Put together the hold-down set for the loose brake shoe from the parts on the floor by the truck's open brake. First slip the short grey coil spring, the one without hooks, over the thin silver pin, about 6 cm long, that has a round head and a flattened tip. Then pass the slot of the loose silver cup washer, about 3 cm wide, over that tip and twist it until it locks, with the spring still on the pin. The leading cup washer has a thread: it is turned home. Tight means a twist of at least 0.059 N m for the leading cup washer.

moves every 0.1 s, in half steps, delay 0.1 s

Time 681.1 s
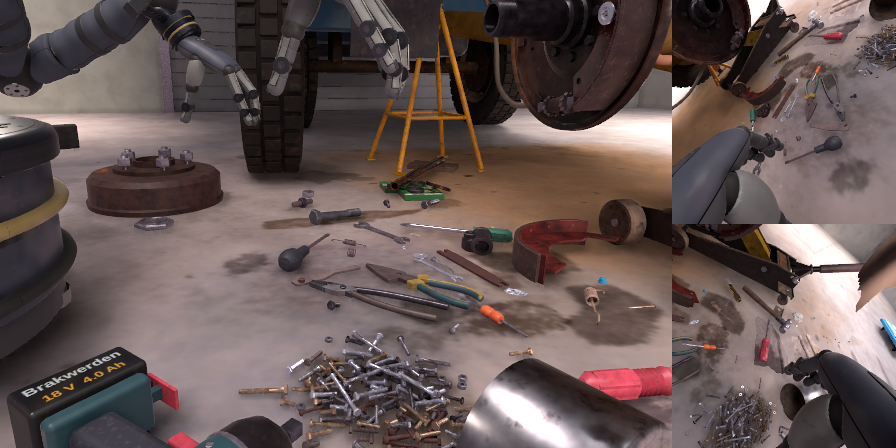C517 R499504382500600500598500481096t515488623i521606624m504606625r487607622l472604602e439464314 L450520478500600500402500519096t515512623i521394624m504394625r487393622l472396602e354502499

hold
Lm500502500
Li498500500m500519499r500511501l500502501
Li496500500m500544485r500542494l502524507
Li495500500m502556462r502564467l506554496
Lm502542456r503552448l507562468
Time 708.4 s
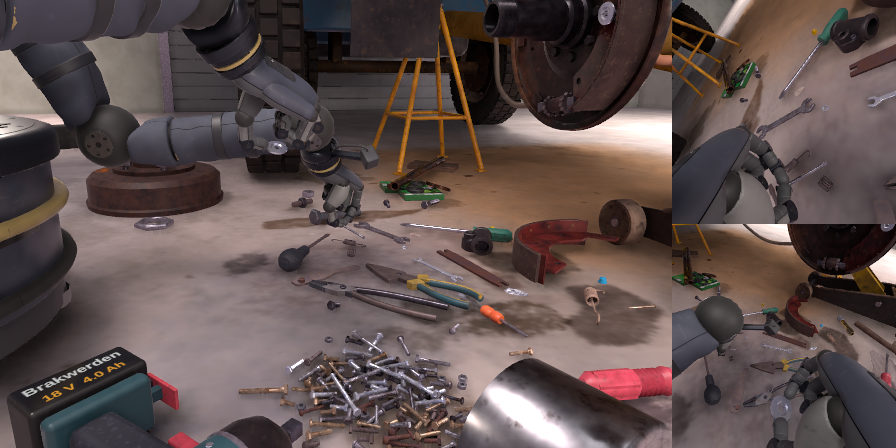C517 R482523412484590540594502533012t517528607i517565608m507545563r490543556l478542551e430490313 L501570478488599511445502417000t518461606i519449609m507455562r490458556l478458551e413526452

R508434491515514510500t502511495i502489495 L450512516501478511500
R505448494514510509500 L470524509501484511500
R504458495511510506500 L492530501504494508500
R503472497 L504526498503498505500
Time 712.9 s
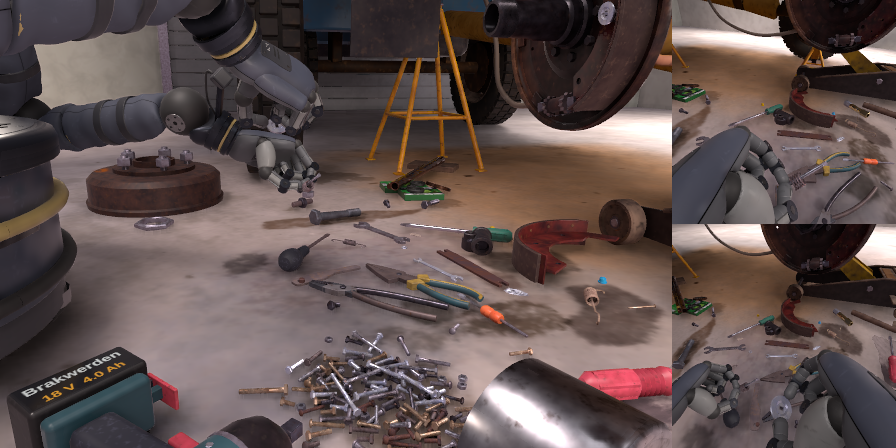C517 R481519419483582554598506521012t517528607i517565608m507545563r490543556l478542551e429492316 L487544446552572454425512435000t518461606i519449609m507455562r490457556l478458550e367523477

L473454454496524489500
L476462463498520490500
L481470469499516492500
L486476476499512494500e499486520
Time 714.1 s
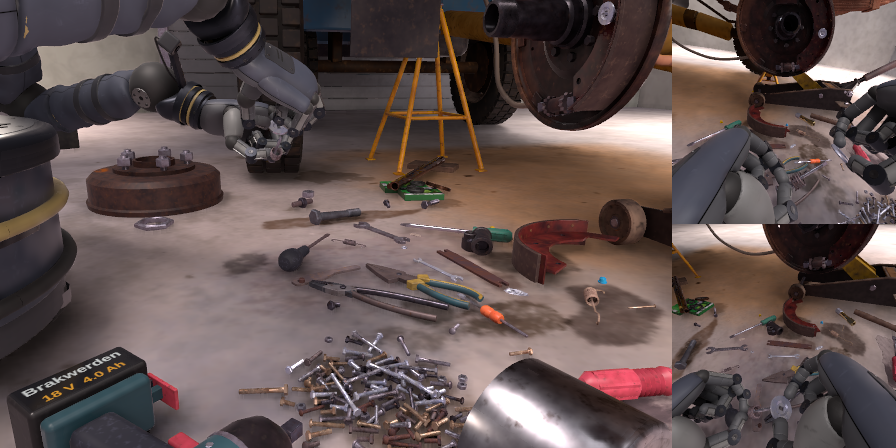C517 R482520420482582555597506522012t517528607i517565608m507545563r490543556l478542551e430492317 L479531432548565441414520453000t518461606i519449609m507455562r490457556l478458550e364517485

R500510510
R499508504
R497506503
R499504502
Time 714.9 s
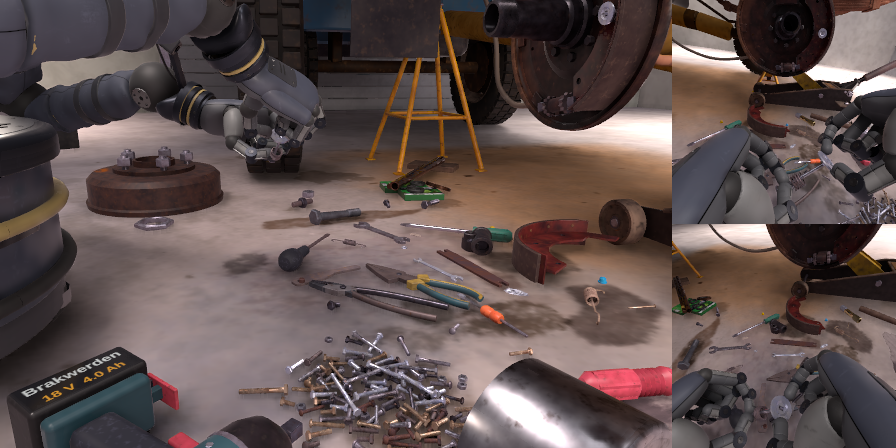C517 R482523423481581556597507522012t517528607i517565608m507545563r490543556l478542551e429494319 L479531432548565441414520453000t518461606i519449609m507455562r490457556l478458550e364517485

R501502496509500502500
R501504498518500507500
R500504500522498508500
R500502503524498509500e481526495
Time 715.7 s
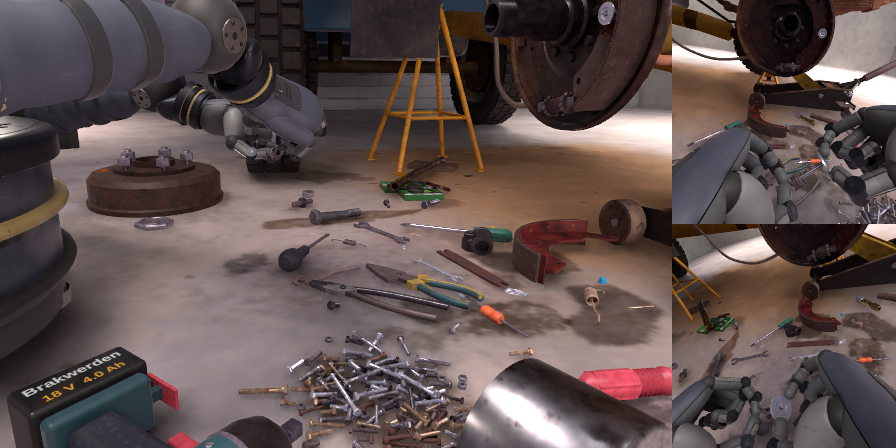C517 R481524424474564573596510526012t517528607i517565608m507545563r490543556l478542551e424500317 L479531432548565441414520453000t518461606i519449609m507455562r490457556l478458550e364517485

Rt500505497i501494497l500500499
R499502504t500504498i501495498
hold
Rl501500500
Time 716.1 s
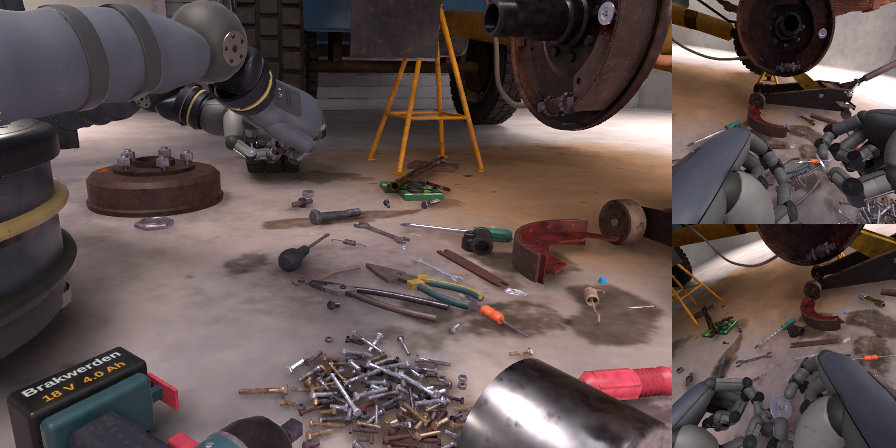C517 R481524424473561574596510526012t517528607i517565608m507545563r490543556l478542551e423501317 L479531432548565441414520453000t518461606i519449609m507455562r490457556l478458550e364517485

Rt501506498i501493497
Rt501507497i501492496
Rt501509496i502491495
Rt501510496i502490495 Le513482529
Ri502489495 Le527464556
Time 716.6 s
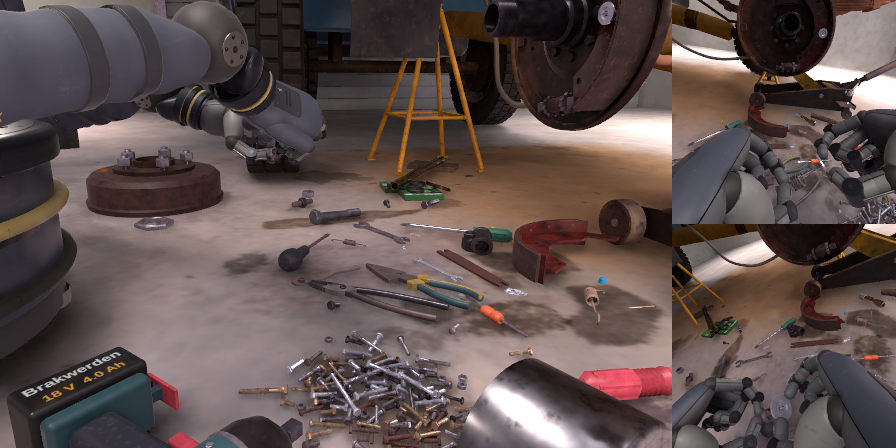C517 R481524424473561574596510526011t517528607i518565608m507545563r490543555l478542550e423501317 L479531432548565441414520452000t518461606i519449609m507455562r490457556l478458550e364517485

Rt501511495 Le536454566
Ri502489494 Le540450561
Le544446560
R499500502 Le548444555
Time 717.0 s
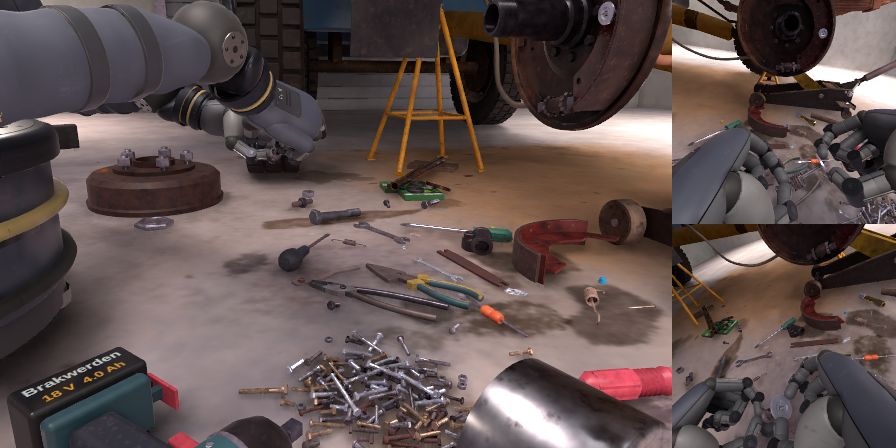C517 R481524424473561574596510526011t517528606i517565608m507545563r490543555l478542550e423501317 L479531432548565441414520453000t518461606i519449609m507455562r490457556l478458550e370509497

Le552442550
Le554440544
Le556440538
R499500502498504506500 L498498499502496494500e536468519
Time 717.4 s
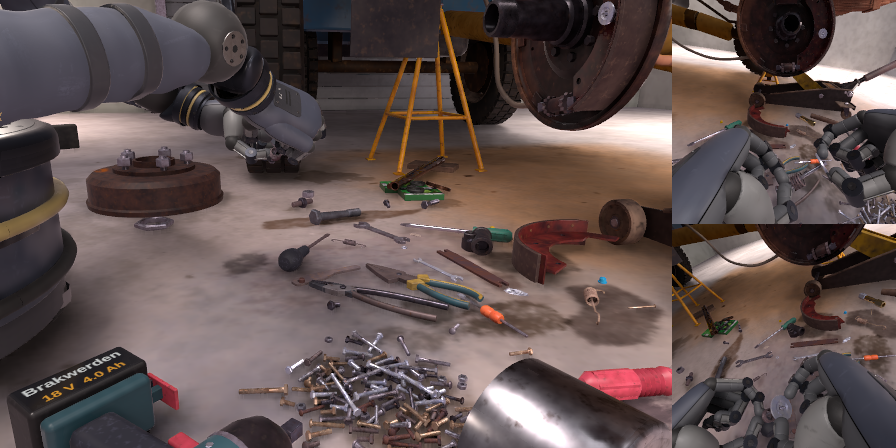C517 R481524424473561574596511526011t517528606i518565608m507545563r490543555l478542550e423501317 L479531432548565441414520453000t518461606i519449609m507455562r490457556l478458550e381497508

R499500502493514518500 L498498499504488485500
R499500502490522525500 L500498497506484479500
R499500502490524528500 L500500497509482476500
R497500500490524528500 L497500497509480476500
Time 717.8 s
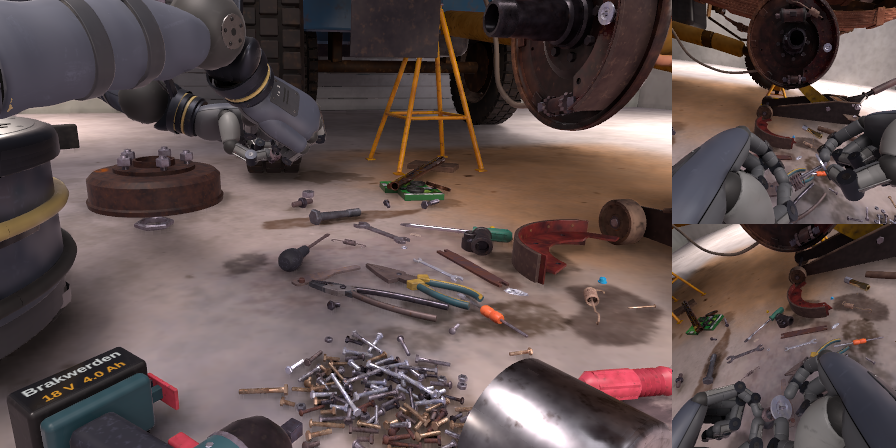C517 R481524424473561574596524514011t517528607i518565608m507545563r490543555l478542550e424501318 L479531432559561448421531447000t518461606i519449609m507455562r490457556l478458550e382498507

R496502502490524528500 L497500497509480476500e467556449
R497500503490522528500 L498500499509480476500
R499500502489522530500e520472516 L498500499507480475500
R497500500487524528500e527460512 L498500496507480475500
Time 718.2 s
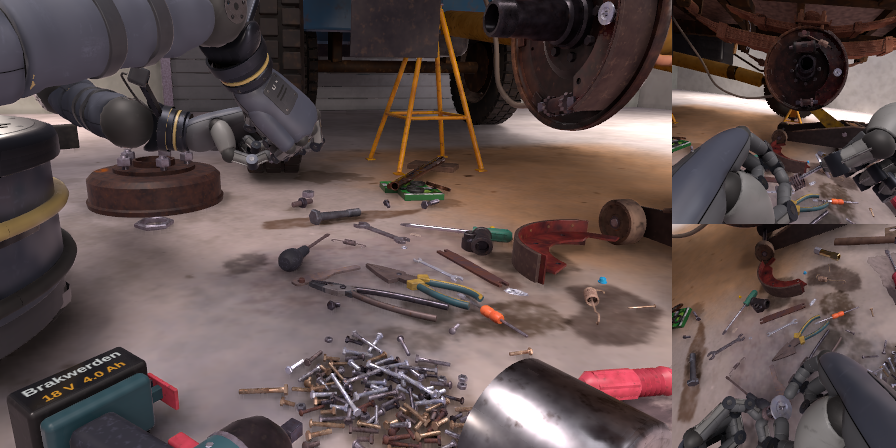C517 R481524424473561575590544496011t517528607i518565607m507545563r490543555l478542550e426499322 L479531433576553461436547439000t518461606i519449609m507455562r490457556l478458550e375509497

R496500502488524527500t502510496i502489495e527458512 L498500496509480476500
R497500500490522528500t501506497i501493497e525460513 L500500497509480476500
R499500502490522528500t502508497i502492497e524458517 L500500497509480476500
R497500503489522530500t502509496i502491496e522456521 L500500497509480476500
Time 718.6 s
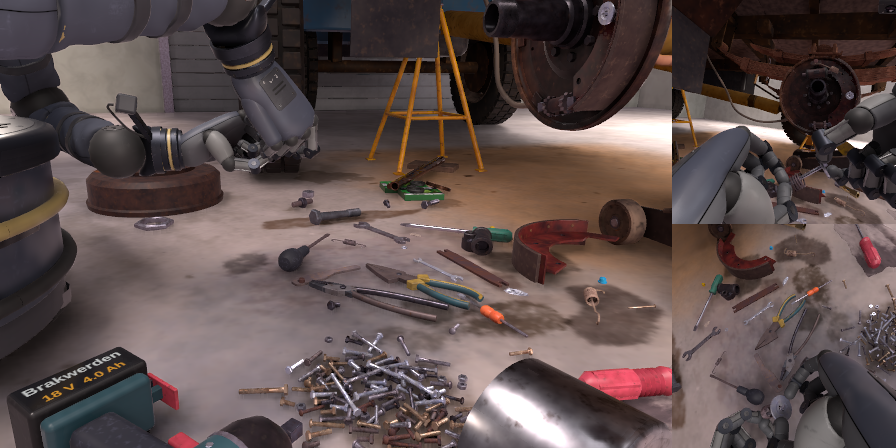C517 R480524424473561574577560478011t517528607i518565607m507545563r490543555l478542550e431491325 L479531433589540476455561434000t518461606i519449609m507455562r490457556l478458550e370518486

R496500502489522530500t501508497i501492496e519458521 L500500497507480475500
R496500502490522528500t502509497i501491496e518460522 L500502497506480477500e515524463
R497500503490524528500t502510496i501489495e515460525 L500500497508480478500e530518473
R497500503490524528500t502512495i502488495e513460529 L500500497509480476500e539514478
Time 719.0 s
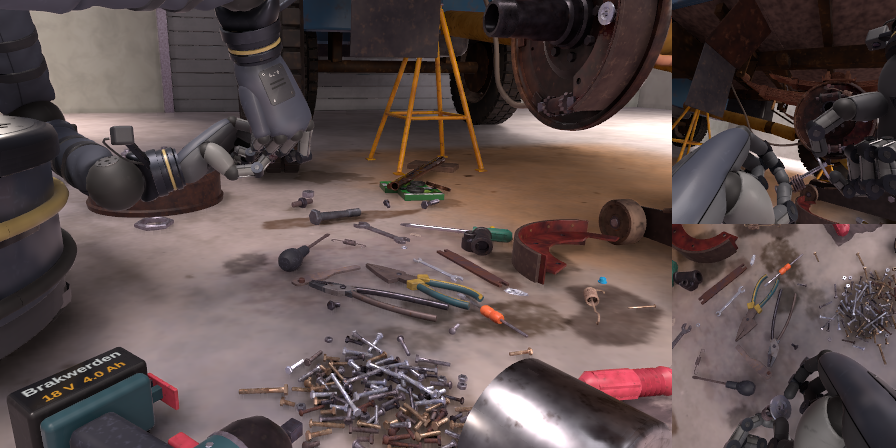C517 R480524424473561574557572461011t517528607i518565607m507545563r490543555l478542550e436482329 L479530433597525492476570433000t518461606i519449609m507455562r490457556l478458550e371524477

R497498503490522528500e512462530 L500502497509480476500e542512477
R499498502492516522500 L501500498507484482500
R502500501495508512500i502489495 Le519504492
Rt501511494i502490495 L500500500
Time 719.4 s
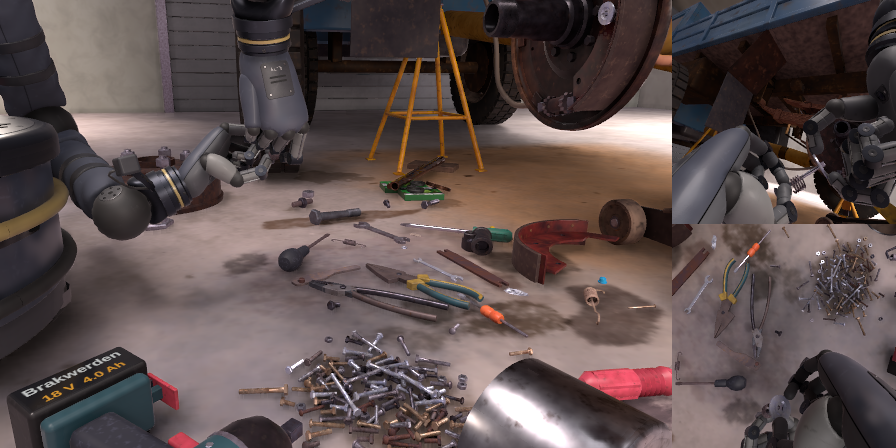C517 R480524424473561574538578449011t518528607i518564607m507545563r490543555l478542550e438475334 L479530433599511504495576435000t517462607i519449608m507455562r490457556l478458550e378526473

R499500502500500500500t501511495 L500500500
Rt501510495i502491496
hold
Rt500505498i500495498e503492500
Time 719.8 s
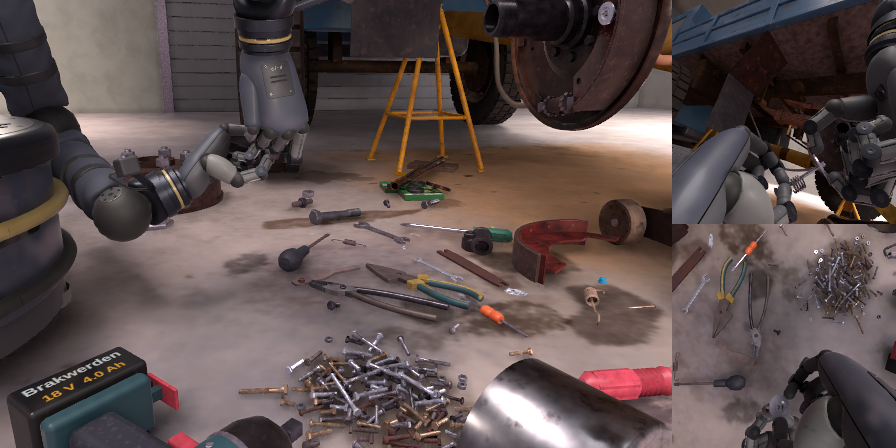C517 R480524425473562574537578449011t518528607i518564607m507545563r490543555l478542550e438474335 L479530433599511505495576435000t517462607i519449608m507455562r490457556l478458550e379526473

Rt499500500i499500500
Rt500498500i500501500
Rt500497500i500503500
R500500500t500495500i500505500
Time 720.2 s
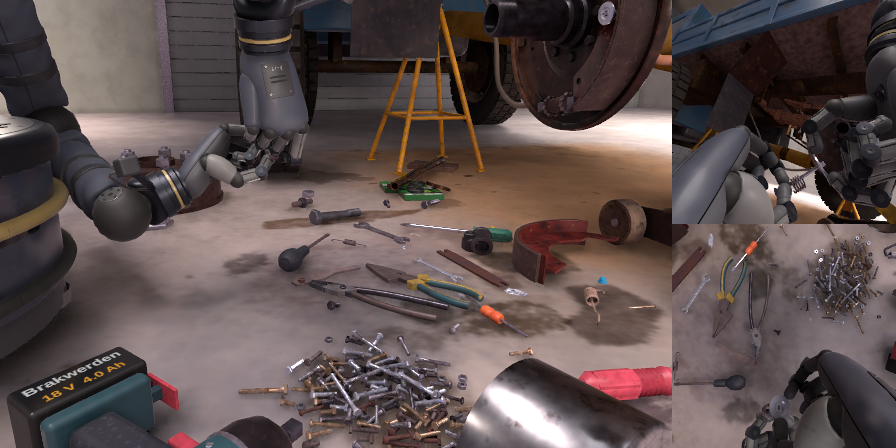C517 R480524425473562574537578449013t517527607i518565607m507545563r490543555l478542550e438473334 L479530433599511505495576435000t517462607i519449608m507455562r490457556l478458550e379526473

Rt499494500i499507500m500499503r500499502l500499501
Rm500499507r500498506l501498505
Rm500498507r500499504l500498504
Rt500500499m500499507r500497504l501498506
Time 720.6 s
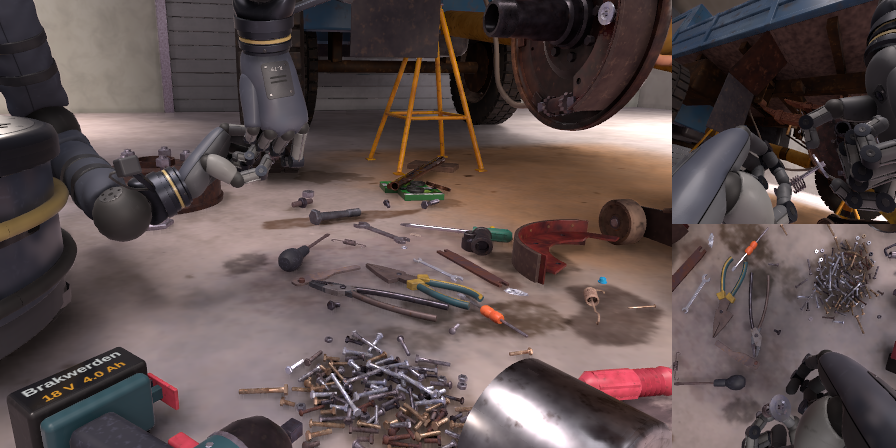C517 R480524425473561574537578449022t516521607i517572607m507544567r490541559l479541553e438473335 L479530433599511505495576435000t517462607i519449608m507455562r490457556l478458550e379526473

Ri500501500m500500505r500499505l500499504
Rl500499504e503492500
Rl500500502
R504494493r500500502e505482491
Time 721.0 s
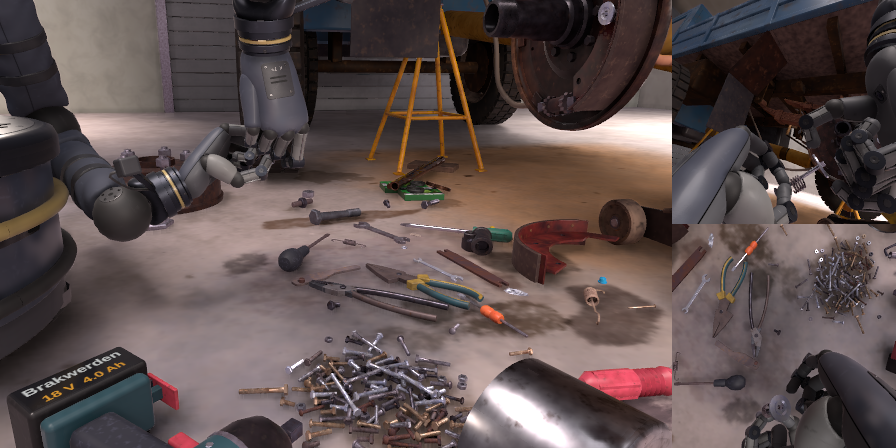C517 R480524425473562574537578449022t517521606i517573607m507543573r490540564l478539559e438473334 L479530433599511505495576435000t517462607i519449608m507455562r490457556l478458550e379526473

R508484478m500500501e505482478
R514468465r500500501
R517460454e507468459
R518458450e507462457 L507504504500502503500
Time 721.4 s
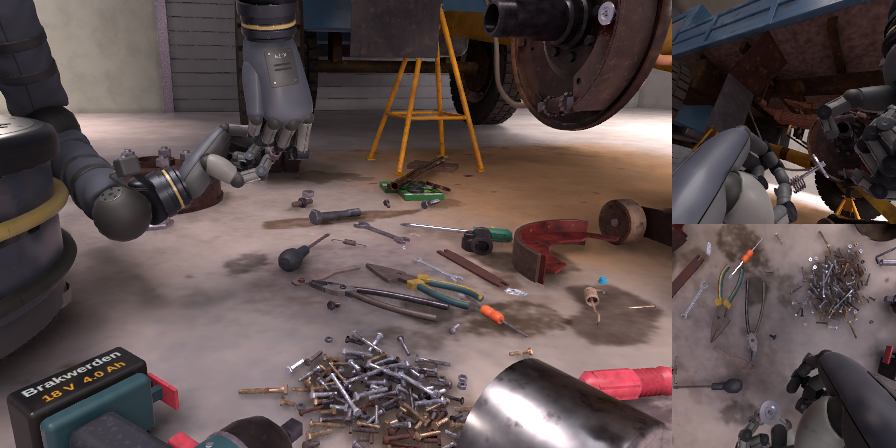C517 R482519419473561574537578449022t517521606i517573607m506543574r490540566l478539559e439469331 L479530433599511505495576435000t517462607i519449608m507455562r490457556l478458550e379526473

R516462451e505466460 L522510511501504508500
R515468460e501480470 L540518520503506518500
R513474469 L557526528503508528500
R506482479 L567530532502510533500
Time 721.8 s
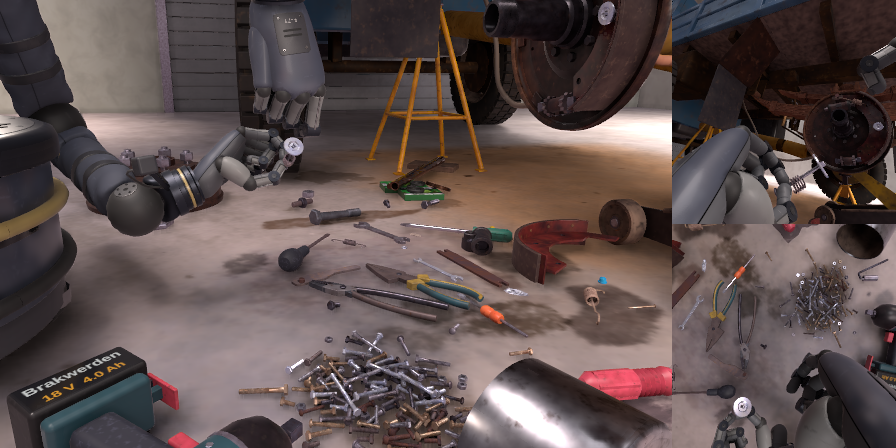C517 R485512410473562574537578449022t517521606i517573607m506543574r490540566l478539559e440463322 L485533436598520502486576437000t517462607i519449608m507455562r490457556l478458550e381525475

R503490490 L570534534502512535500
L572534535502512535500
L575534535502512535500
L575534535502512535500
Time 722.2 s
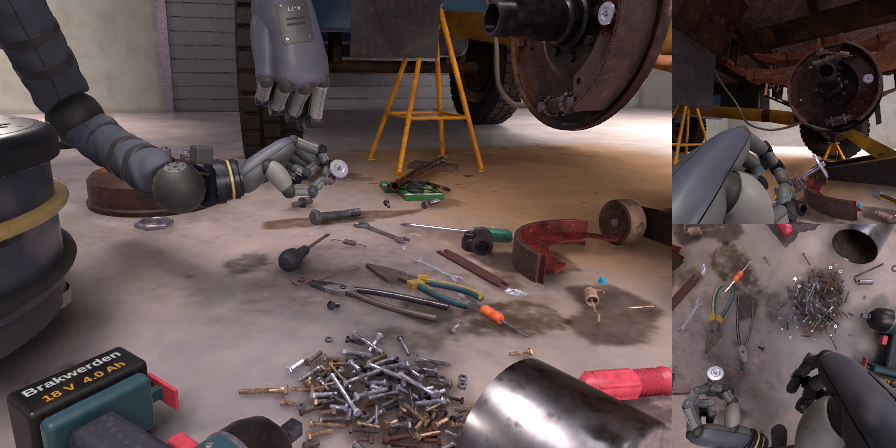C517 R486510408473561574537578449022t517521606i517573607m506543574r490540566l478539559e440462320 L501541443590544494462570440000t517462607i519449608m507455562r490457556l478458550e387522481

L575534535504512537500e552474525
L575534535504512537500e559472523
L575534535503512534500e564470519
L575536535503512534500
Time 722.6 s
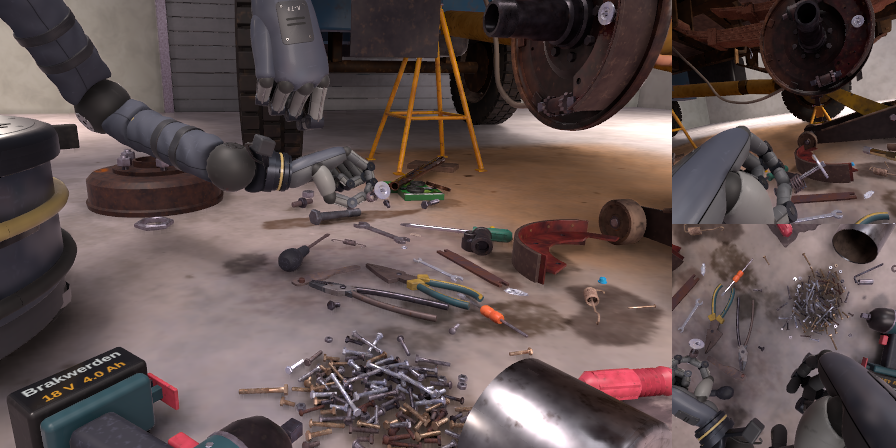C517 R486510408473562574537578449022t517521606i517573607m506543574r490540566l478539559e440462320 L516550450575565488440559446000t517462607i519449608m507455562r490457556l478458550e398517485

R500500500 L575536535504512537500
L575536535504512537500
L575536535504512537500
L574538532502510535500
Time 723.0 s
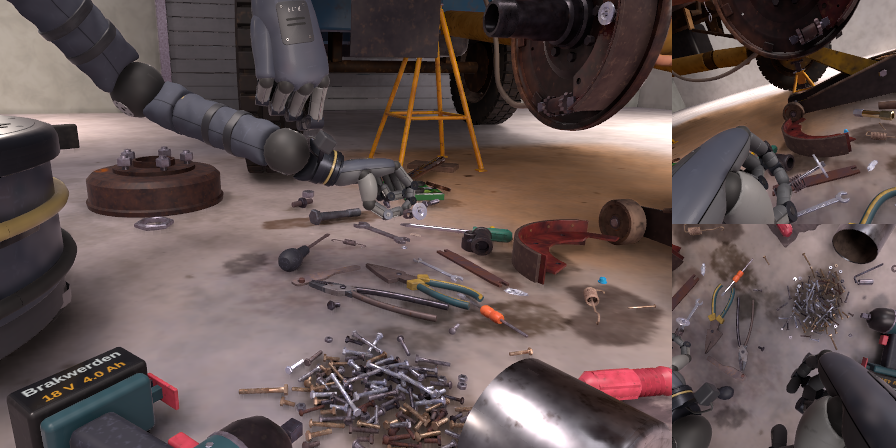C517 R486510408473562574537578449022t517521606i517573607m506543574r490540566l478539559e440462320 L532559457554582484422542454000t517462607i519449608m507455562r490457556l478458550e414510487

L574540532502510535500
L562548528502510530500
L542556521502506520500
L521562512501502511500
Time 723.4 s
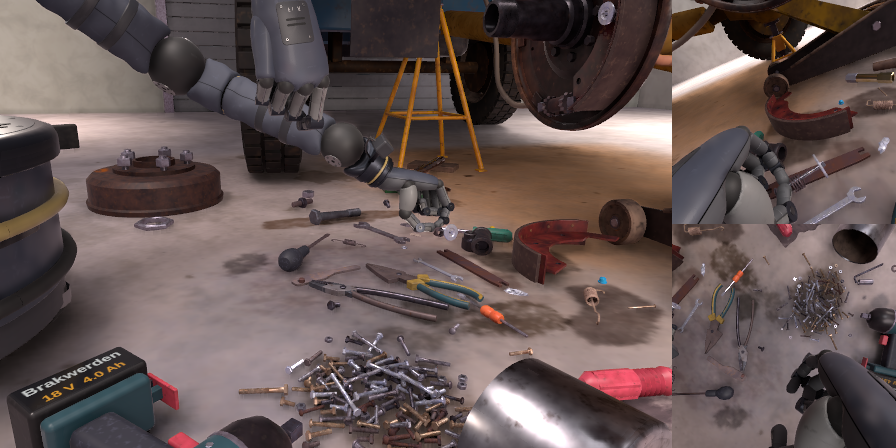C517 R486510408473562574537578449022t517521606i517573607m506543574r490540566l478539559e440462320 L545569464533593482411524460000t517462607i519449608m507455562r490457556l478458550e433500479

L507558504
L500550500
L498538499
L500520500
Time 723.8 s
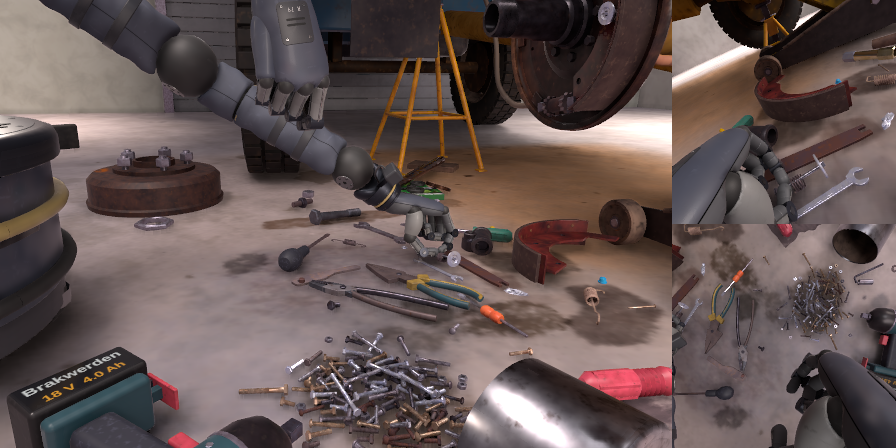C517 R486510408473562574537578449022t517521606i517573607m506543574r490540566l478539559e440462320 L547580465530594482410521461000t517462607i519449608m507455562r490457556l478458550e441499466

L502506501
hold
hold
hold
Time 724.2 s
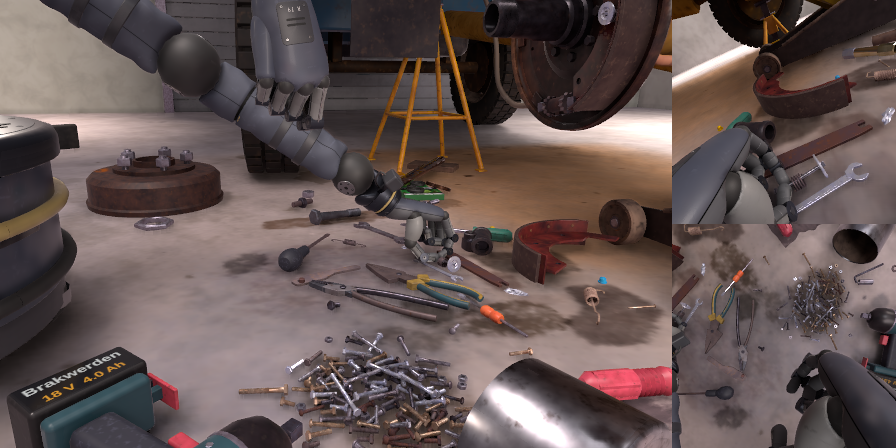C517 R486510408473562574537578449022t517521606i517573607m506543574r490540566l478539559e440462320 L547582465530594482411521461000t517462607i519449608m507455562r490457556l478458550e444499460

Lt503483489i504516487
Lt501495497i501505497
Lt500501500i500499500
Lt500502500i500498501
Lt500504500i500496501
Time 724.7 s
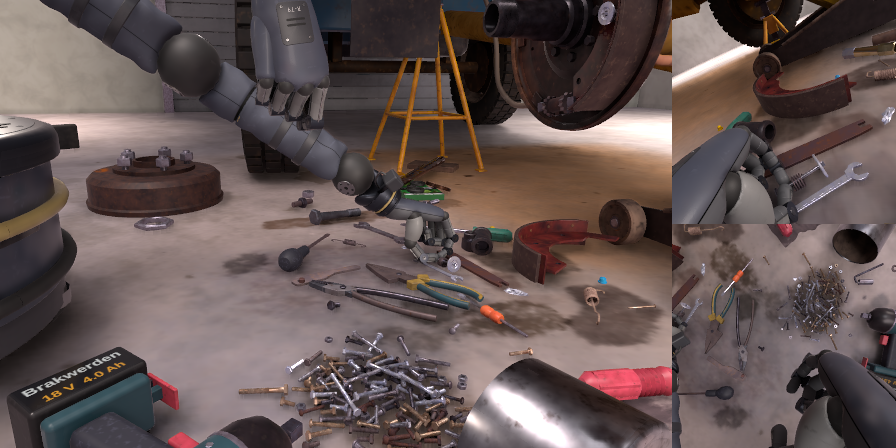C517 R486510408473562574537578449022t517521606i517573607m506543574r490540566l478539559e440462320 L547582465530594482411521461000t518462607i519449608m507455562r490457556l478458550e444499460

Lt500505500i499494500m500500501
Lt500507501i499490499m500501505r500500503l500501503
Lt500503500i499492499m500502507r500501504l501503504
Lt500502500m500502508r500502507l501502506
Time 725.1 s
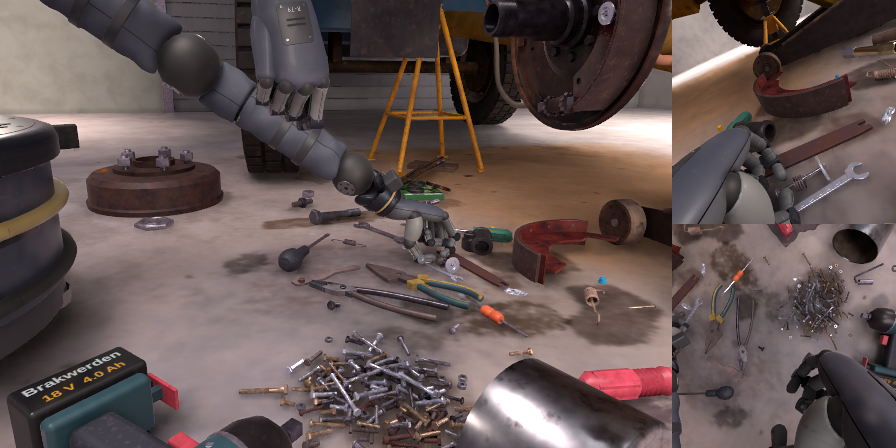C517 R486510408473562574537578449022t517521606i517573607m506543574r490540566l478539559e440462320 L547582465530594482411521461005t518468607i518441608m507456565r490457557l478459552e444499460

Lm500500506l500501503
Lm500499505r500500503l500500502
Lr500500502l500500502
L498498499r500500502
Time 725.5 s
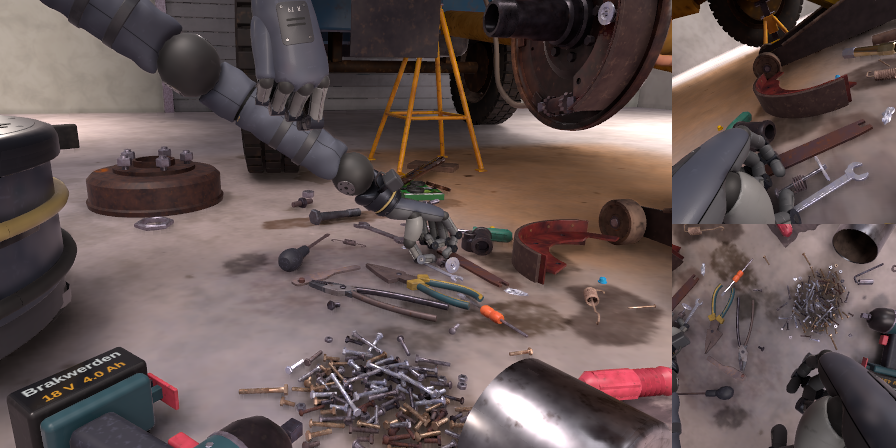C517 R486510408473562574537578449022t517521606i517573607m506543574r490540566l478539559e440462320 L547582465530594482411521461006t518468606i518437608m507457573r490459563l478461556e444499460

L498484499r500501503
L497464500r500501501l500500502
L492442501r500501501e468486583
L480432499502502501500e463480589
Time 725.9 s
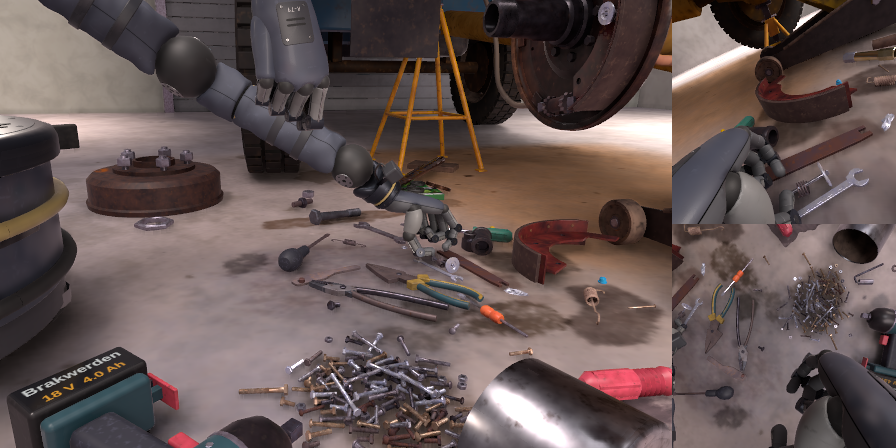C517 R486510408473561574537578449022t517521606i517573607m506543574r490540566l478539559e440462320 L546577465530594482411521461007t518469607i518437608m507456574r490460566l478461559e441500467

L467434499e459480585
L460442498e459482572
L463452498e465480559
L468458497
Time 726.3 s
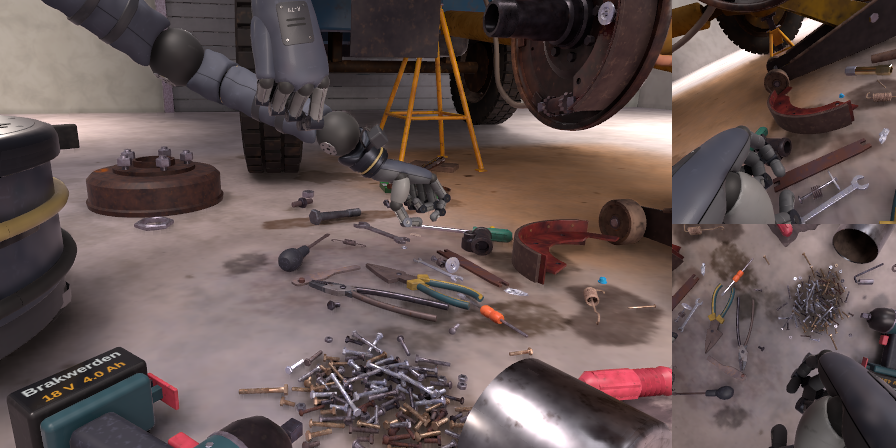C517 R486510408473561574537578449022t517521606i517573607m506543574r490540566l478539559e440462320 L539563465530594483410521461007t518469607i518437608m507456574r490460566l478461559e432496485

L473468498
L480474499
L488486498
hold
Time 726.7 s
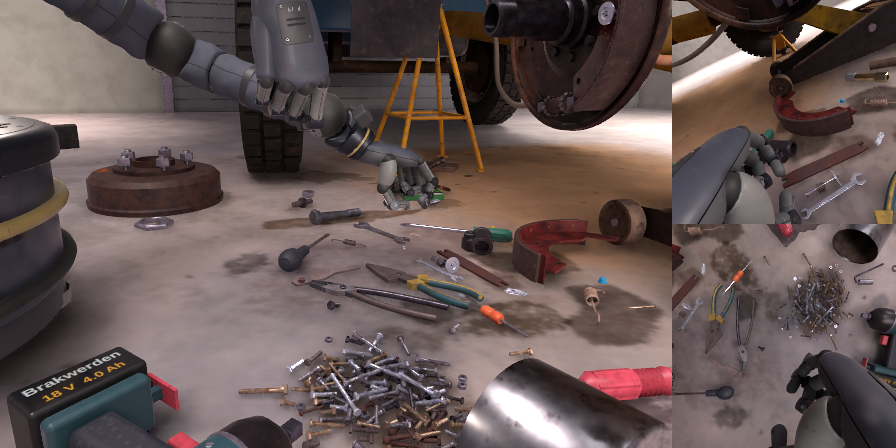C517 R486510408473561574537578449022t517521606i517573607m506543574r490540566l478539559e440462320 L534557465530594483410521462007t518469607i518437608m507456574r490460566l478461559e427492493

hold
hold
hold
hold
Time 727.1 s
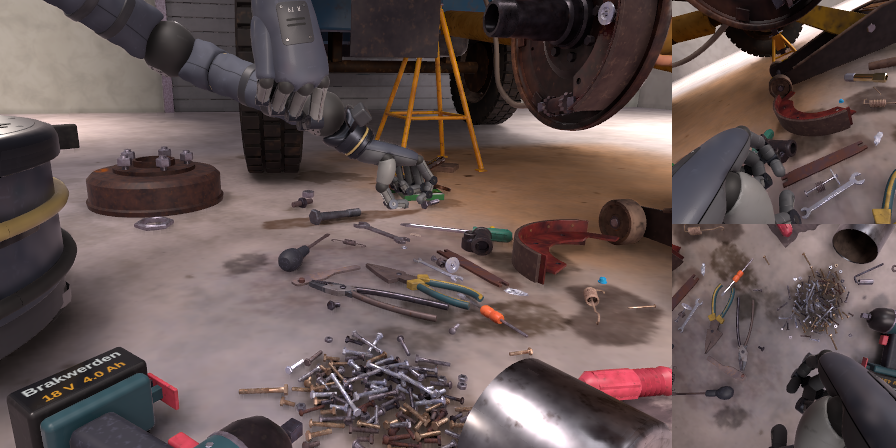C517 R486510408473562574537578449022t517521606i517573607m506543574r490540566l478539559e440462320 L534557464529594483410521462007t518469607i518437608m507456574r490460566l478461559e427492493

hold
hold
hold
hold
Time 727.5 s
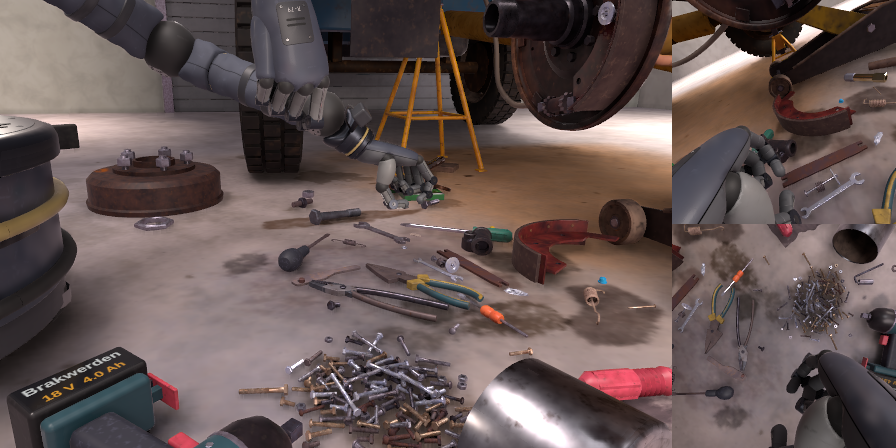C517 R486510408473562574537578449022t517521606i517573607m506543574r490540566l478539559e440462320 L534557464529594483410521462007t518469607i518437608m507456574r490460566l478461559e427492493

done
